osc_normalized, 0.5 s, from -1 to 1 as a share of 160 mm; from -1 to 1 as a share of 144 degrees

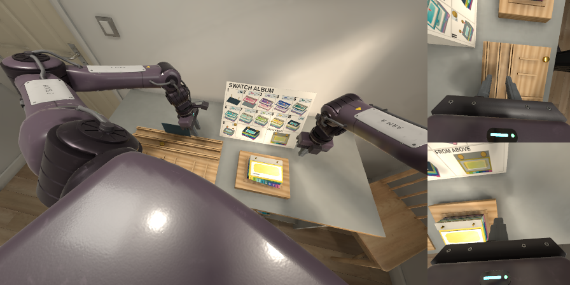R 595 -58 153, 1 0 -100, 45 -89 0, 0. L 394 375 166, 11 -24 -97, -89 -45 1, 31. Base. Head 39 58. Camera 110 46 752, 41 33 -85, 62 -78 0

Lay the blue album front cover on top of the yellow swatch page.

[0.000, 0.000, 0.000, 0.000, 0.000, 0.000, 1.00, -0.311, 0.626, 0.016, 0.000, 0.000, 0.000, 0.44, 0.000, 0.000, 0.000, 0.000, 0.000]
